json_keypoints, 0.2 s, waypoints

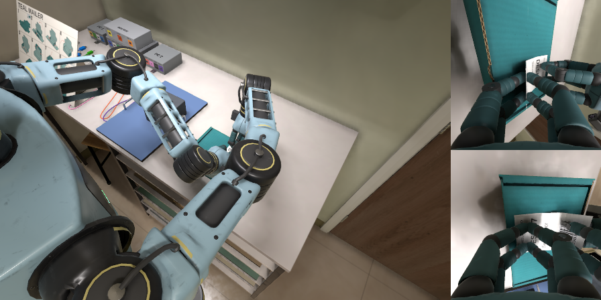R 530 -25 956, -23 -4 -97, -96 -17 23, 0, tips 19 -3 128, 19 7 130, -19 7 131, -19 -3 128. L 453 -40 970, 66 12 -74, 73 12 67, 0, tips 19 6 131, 19 -5 131, -19 -5 131, -19 7 130. Base. Camera 129 -323 1591, 45 41 -80, 70 -71 3
{"right": {"points": [557.2, -19.8, 1072.7, 539.2, -23.2, 953.7, 520.0, -26.6, 958.4], "thumb": [18.7, -2.9, 128.5], "index": [18.6, 7.0, 130.3], "middle": [-18.6, 6.7, 130.6], "ring": [-18.6, -3.3, 128.3]}, "left": {"points": [373.1, -54.2, 1058.8, 460.0, -38.9, 976.8, 445.4, -41.4, 963.3], "thumb": [18.7, 6.4, 130.7], "index": [18.6, -5.4, 130.9], "middle": [-18.6, -4.6, 130.7], "ring": [-18.6, 7.4, 130.4]}, "base": [0.0, 0.0, 0.000]}

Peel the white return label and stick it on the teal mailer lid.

{"right": {"points": [555.7, -20.4, 1065.0, 536.9, -23.9, 946.1, 517.8, -27.4, 950.9], "thumb": [18.6, 19.6, 113.9], "index": [18.6, -30.2, 101.8], "middle": [-18.6, -29.6, 102.3], "ring": [-18.6, 28.7, 103.8]}, "left": {"points": [372.3, -54.4, 1057.7, 463.1, -38.6, 980.2, 448.9, -41.0, 965.7], "thumb": [18.7, 8.5, 130.7], "index": [18.6, -7.4, 131.0], "middle": [-18.6, -6.6, 130.7], "ring": [-18.6, 9.4, 130.4]}, "base": [-0.1, 0.0, 0.000]}
